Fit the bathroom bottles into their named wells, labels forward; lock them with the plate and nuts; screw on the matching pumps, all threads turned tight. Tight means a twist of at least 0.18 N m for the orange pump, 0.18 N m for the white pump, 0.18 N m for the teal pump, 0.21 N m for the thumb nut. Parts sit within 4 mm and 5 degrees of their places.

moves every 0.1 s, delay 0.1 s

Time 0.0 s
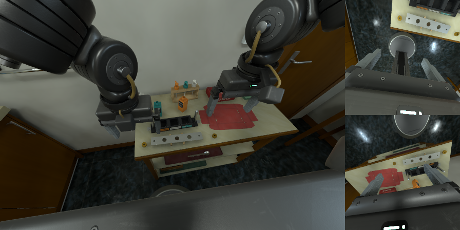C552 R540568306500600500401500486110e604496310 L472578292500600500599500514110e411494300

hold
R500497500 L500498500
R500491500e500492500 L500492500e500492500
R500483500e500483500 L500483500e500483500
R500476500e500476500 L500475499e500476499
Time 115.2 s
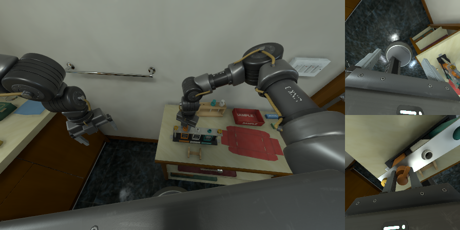C552 R518650341500600500582500443032e569549339 L422613309500600500581500559110e370519289

R500500499500564500500e503510500
R500500499500565500500
R500500499500564500500
R500500499500565500500
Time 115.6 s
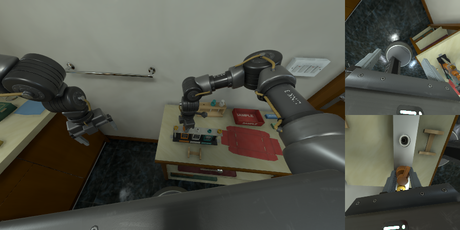C552 R518651341500600500509500400032e572554339 L422613309500600500581500559110e370519289

R500500499500564500500e500502500
R500500499500565500500e497497501
R500500499500556500500
R500500499500543500500
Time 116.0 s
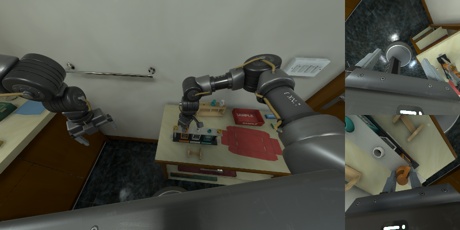C552 R518650341500600500430500429032e572555339 L422613309500600500581500559110e370519289

R500499499500526500500
R500499499500512500500
hold
hold
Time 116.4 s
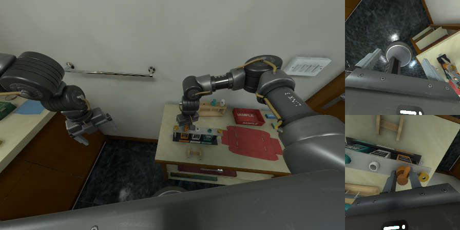C552 R518650341500600500407500464032e573557338 L422612309500600500581500559110e370518289

R500499499500500500512
hold
hold
R500500500
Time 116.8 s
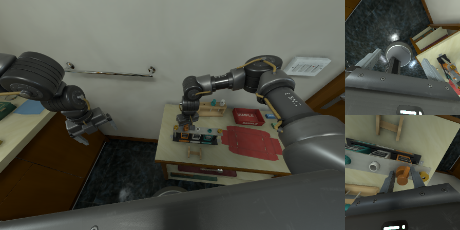C552 R518650341500600500406500465044e573557339 L422612309500600500581500559110e370518289

R500499500
R500490500500497500500
R500479500500493500500e500481501
R500470500500488500500e498465500
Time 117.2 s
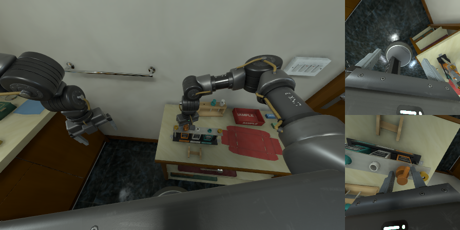C552 R518648341500600500407500464044e573556339 L422612309500600500581500559110e370518289

R500469500500482500500e496462499
R500479500500465499500e496472499
R499491500500449500500e496485499
R500499500499439500500e497490500
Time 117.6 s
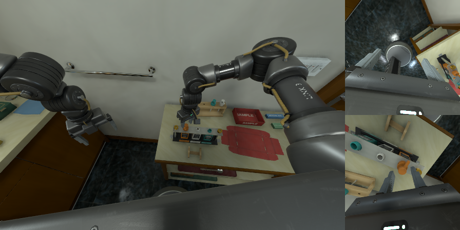C552 R518638341500600500420500440044e573543339 L422612309500600500581500559110e370518289

R501501500499437500500
R500500500500436500500
R500500500500436500500
R499499500500437500500
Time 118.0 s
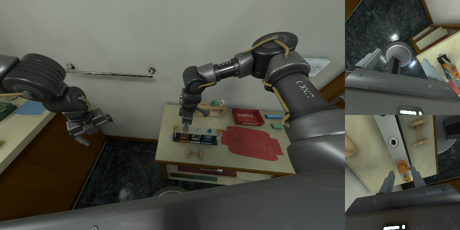C552 R518639341500600500491500400044e571541338 L422613309500600500581500559110e370519289

R500500500500437500500
R500500500500436500500
R501500500500436500500
R500499500500436500500e495490499
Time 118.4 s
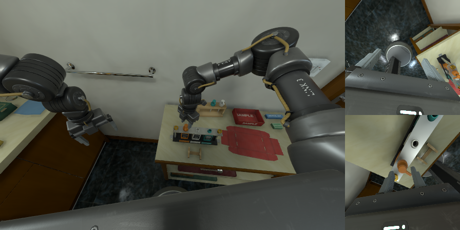C552 R518639341500600500570500429044e570538338 L422613309500600500581500559110e370519290

R500500499500436500500
R500500499500436500500e492486498
R500500500500437500500
R500499500500436500500
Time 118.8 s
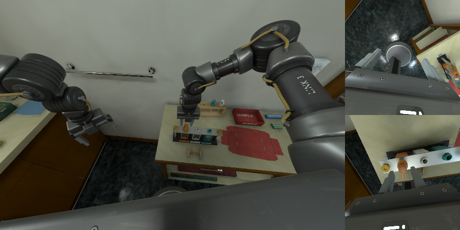C552 R518639341501600500600499506044e568534338 L422613309500600500581500559110e370519289

R500500500499436500500
R500500500499436500500
R500500500500437500500e500498500
R500499500500436500500e504503501
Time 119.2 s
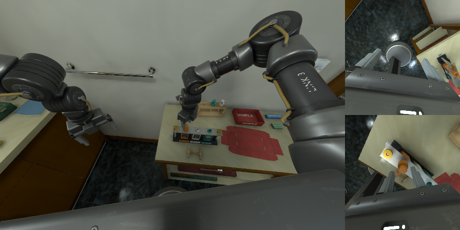C552 R518639341501600500560500580044e565531337 L422613309500600500581500559110e370519289

R500500499500436500500
R501500500500436500500
R501502500499439500500e500501500
R500512500499454500500
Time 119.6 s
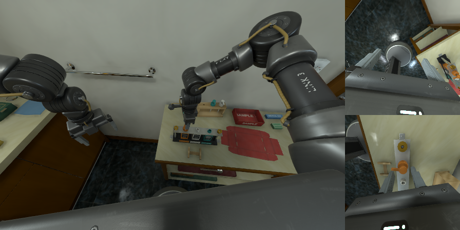C552 R518639341500600500478500598044e565531337 L422613309500600500581500559110e370519289

R500524500500471500500
R500530500500483500500e499529505
R500528500500489500474e501531504
R501518500e504523503
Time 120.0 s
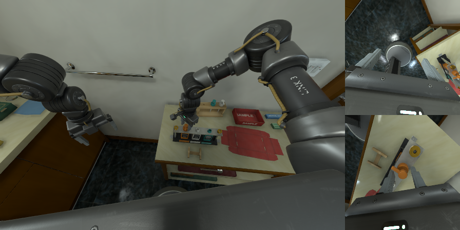C552 R518646341500600500435500576044e565537338 L422613309500600500581500559110e370519290

R501507500e502508501
hold
hold
R500500500500500500500
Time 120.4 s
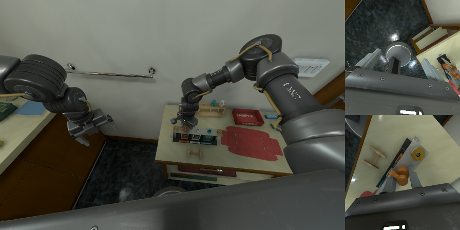C552 R518651341500600500432500573032e565543339 L422614309500600500581500559110e370519290

hold
hold
R500500500500519500500
R500500500500539500500
R500500500501556500500
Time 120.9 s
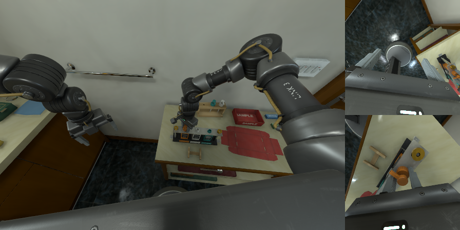C552 R518651341501600500437500577032e566543339 L422613309500600500581500559110e370519290

R500500500501562500500
R500500499501565500500e506511500
R501500499501566500500
R501500499501566500500
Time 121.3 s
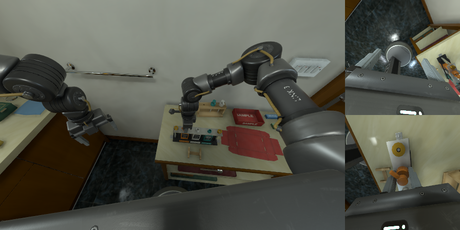C552 R518651341500600500512500599032e568548339 L422613309500600500581500559110e370519289

R500500499501566500500
R500500498501566500500e504511500 Le500500501
R500500498501566500500
R500500498500566500500
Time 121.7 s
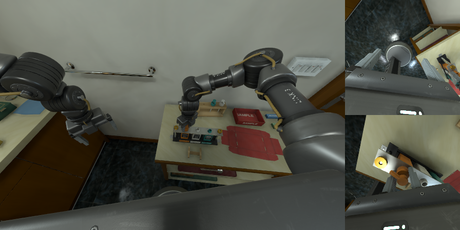C552 R518650341500600500585500552032e571552339 L422612309500600500581500559110e370518289

R500500498500566500500
R499500498500566500500e499505500
R499500498500566500500e498498500
R499500498500566500500
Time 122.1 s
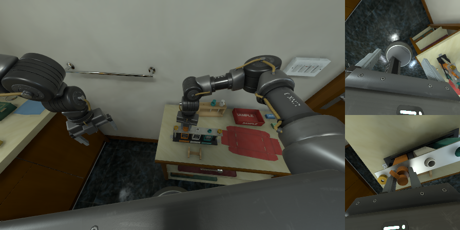C552 R518651342500600500594500466032e573557338 L422613309500600500581500559110e370519289

R499500498500566500500e500501500
R499500498500566500500e497497501
R498500498500567500500
R498500499500566500500e496498501
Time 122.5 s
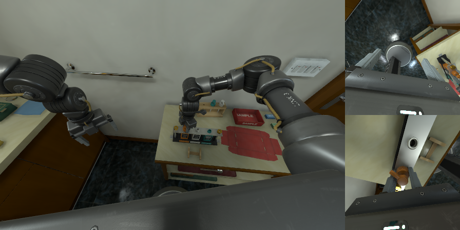C552 R518651341500600500533500405032e572556339 L422613309500600500581500559110e370519289

R498500499500566500500
R498500499500566500500e499502500
R498500499501566500500e499499500
R498500500501561500500
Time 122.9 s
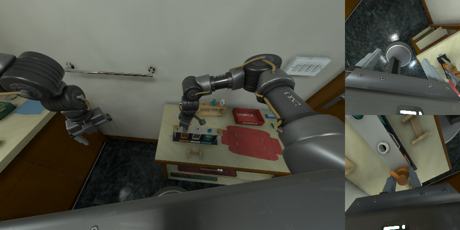C552 R518650341501600500447500415032e572556339 L422612309500600500581500559110e370518289

R499500500501552500500e499501500
R499500500501533500500
hold
hold
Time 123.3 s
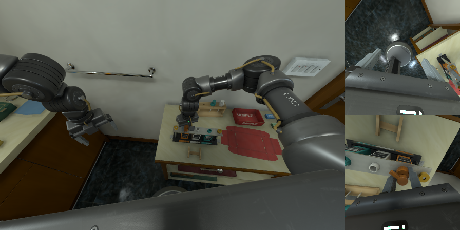C552 R518651341500600500405500469032e572557339 L422613309500600500581500559110e370519290

R499500500500500500500
hold
hold
R499500500500500500512
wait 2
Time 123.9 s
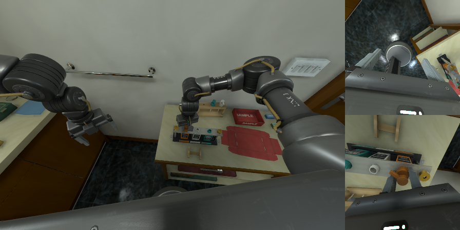C552 R518651341500600500404500472032e572557339 L422613309500600500581500559110e370519290

hold
R501496500500493500500
R501490500500481500500
R500483500500465500500
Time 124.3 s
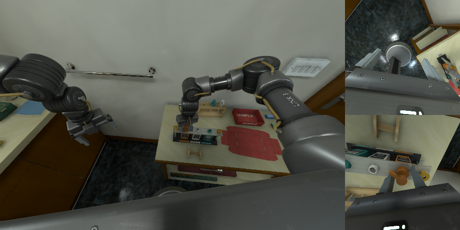C552 R518651341500600500405500470044e573557339 L422613309500600500581500559110e370519289

R500477500500449500500
R500475500500438500500e499471500
R500478500500434500500e497472499
R500486500500436500500e497478499
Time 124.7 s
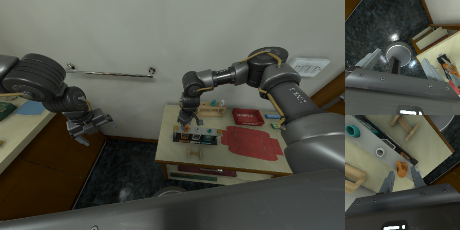C552 R518643341500600500440500420044e573549339 L422613309500600500581500559110e370519289

R500493500500441500500e496485499
R500498500500444500500
R500500500500445500500
R500500500500446500500
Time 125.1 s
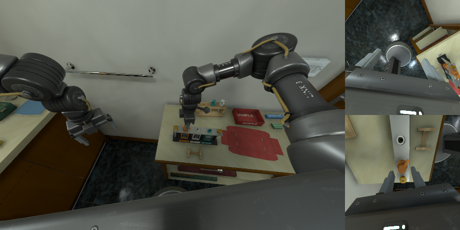C552 R518639341500600500518500402044e571541339 L422613309500600500581500559110e370519289

R500500500500446500500
R500500500500446500500e494489499
R500500500500446500500
R500499500500446499500
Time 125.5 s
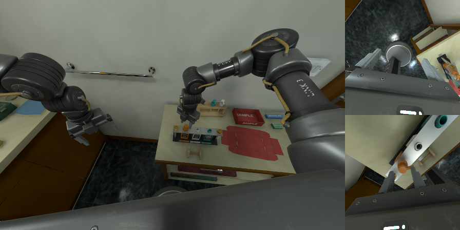C552 R518639341500600500580500439044e570539338 L422613309500600500581500559110e370519289

R500500499500446500500
R500506500500447500500
R501519500500449500500e492504501
R500528500500455500500e491513503
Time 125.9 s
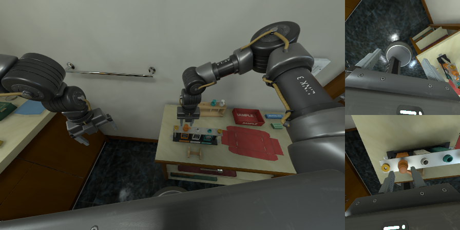C552 R518640341500600500600500508044e569536338 L422613309500600500581500559110e370519289

R500530500500464500500e494523503
R500523500500477500474e502523503
R500513500500489500500e502517501
R500502500e501506500
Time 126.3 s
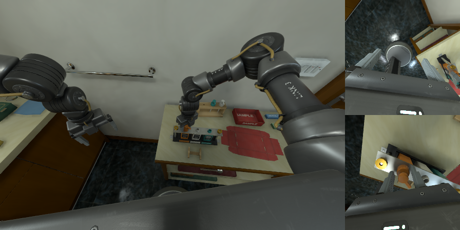C552 R518651341500600500583500555044e566543339 L422613309500600500581500559110e370519289

Re501501500
hold
hold
R500498499500508500500
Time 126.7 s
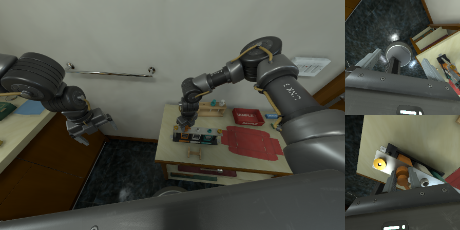C552 R518651341500600500582499558031e566545339 L422613309500600500581500559110e370519289

R500498499500523500500
R500498499500538500500
R499499499500548500500
R499499499500549500500e505507500 Le499500500
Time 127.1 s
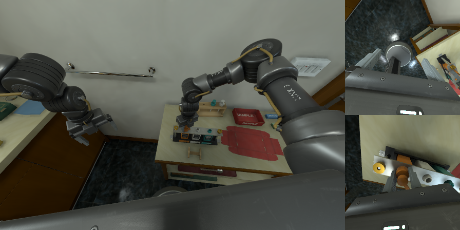C552 R518651341500600500594500534031e567546339 L422613309500600500581500559110e370519289

R499499499500545500500
R499499499501536500500
R499499499501526500500
R499499499501516500500
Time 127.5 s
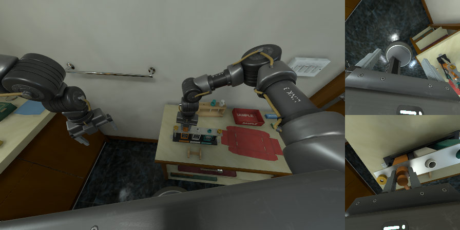C552 R518652341500600500597500475031e569550339 L422613309500600500581500559110e370519289

R499499499500508500500
hold
hold
R499499499500501500513
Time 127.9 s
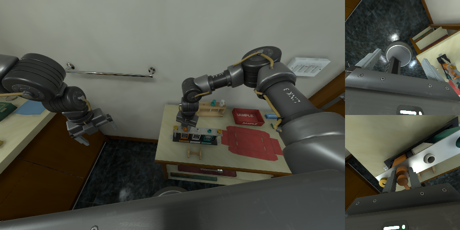C552 R518652342500600500593500462031e569551339 L422613309500600500581500559110e370519289

hold
hold
R500499499500501500500
R500498499
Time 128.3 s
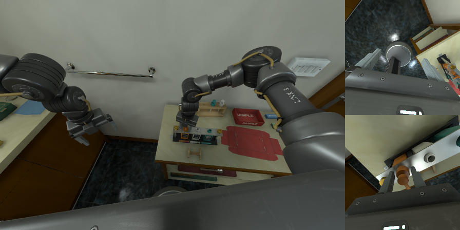C552 R518651341500600500592500462044e570551339 L422613309500600500581500559110e370519289

R500492500
R501483500
R503469503500504500500
R507460507500509500508e513470497
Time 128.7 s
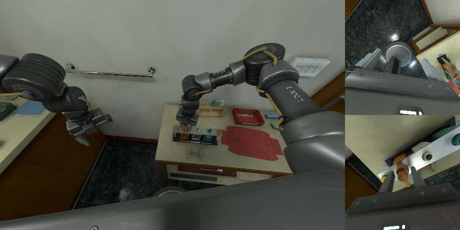C552 R518647341500600500592500461044e570549339 L422613309500600500581500559110e370519289

R517462517499523501500e522474495
R527475526498535501500e530485494
R534487533498544502500e535496493
R536495535498546502500
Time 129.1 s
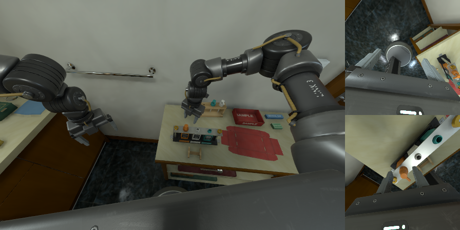C552 R525634349499600499573500432052e578540338 L422613309500600500581500559110e370519290

R535499535499546502500
R534500534499545502500
R534499534500545502500
R535499535500545502500
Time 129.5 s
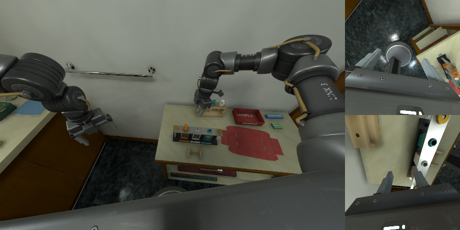C552 R539633363495600499520500402052e590541335 L422613309500600500581500559110e370519289

R535500536501545502500
R535501536501545502500e512505496
R535500536501546502500
R535499536502546502500
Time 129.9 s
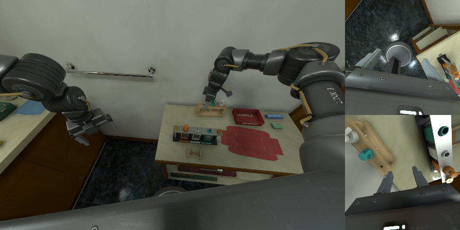C552 R552634377493600503459500409052e596545333 L422613309500600500581500559110e370519289

R535501535502545501500
R534501535502544501500
R532505532502541501500
R528509528502536500500
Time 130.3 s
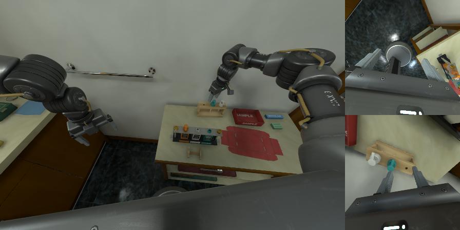C552 R566634391494599509414500449052e598549333 L422613309500600500581500559110e370519290

R518514518502523500500
R507515508501510500500
R501511501
hold
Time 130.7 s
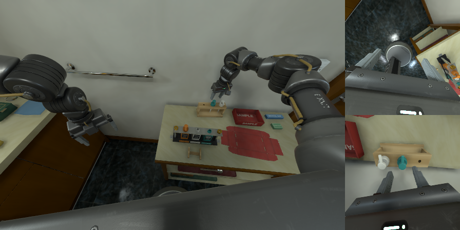C552 R572640397497599512403500475052e595554334 L422613309500600500581500559110e370519290

hold
hold
hold
R499507500
R499515500500500500496
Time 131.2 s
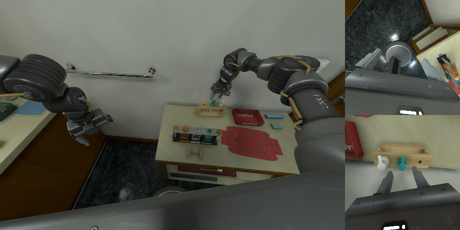C552 R572640397497599512403500475052e594554334 L422613309500600500581500559110e370519290

R499527500500499500500
R500532500
R500529500
R500519500
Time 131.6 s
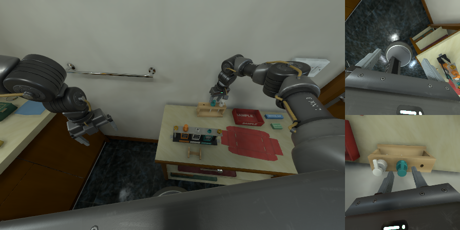C552 R572649397497599512403500474048e592560334 L422613309500600500581500559110e370519290

R500510500
R500504500
R500502499
hold
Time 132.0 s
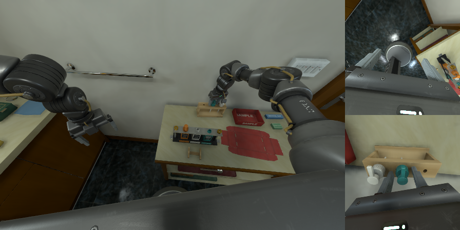C552 R572654397497599512403500474048e591564334 L422613309500600500581500559110e370519290

R500500500500500500470
hold
R500500500
hold
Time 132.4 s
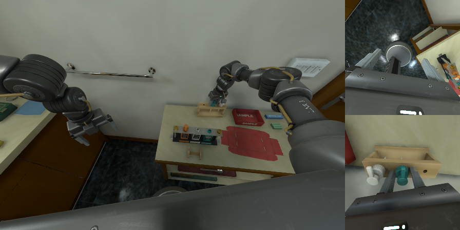C552 R572655397497599512403500474034e591564334 L422613309500600500581500559110e370519290

hold
hold
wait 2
R500493500e502490500
R500483500e505484499
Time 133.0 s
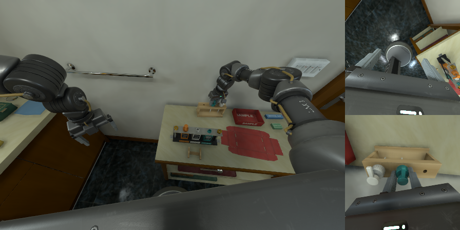C552 R572655397497599512403500474031e591564334 L422613309500600500581500559110e370519290

R500465500e508478501
R500451499e510470499
R498440496
R497437490e513454494
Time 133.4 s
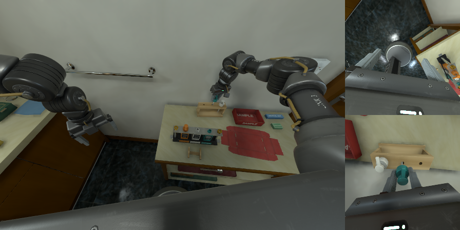C552 R572640397497599512403500474031e594555334 L422613309500600500581500559110e370519289

R492445476e521454488
R488455460e526455483
R484471446499501500500e529468481
R482484439e526474481
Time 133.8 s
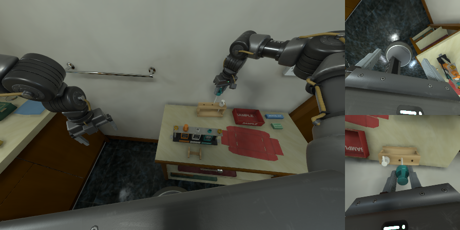C552 R569619386497599513403501474031e602538329 L422613309500600500581500559110e370519289

R481495436499501500500e522484484
R480499436e516491488
R479502436499501500500e511496492
R479503438e505498496
